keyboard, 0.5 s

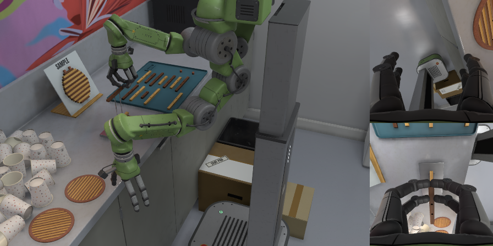R -271 763 1409, 0 100 0, 92 0 -40, 0, tips 18 -8 130, 18 5 130, -18 11 131, -18 -11 131. L -206 897 929, 0 100 0, -60 0 80, 126, tips 18 74 147, 18 -74 147, -18 -74 147, -18 74 147. Base. Camera 940, -2 56 83, 100 3 0

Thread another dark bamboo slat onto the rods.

R> f48
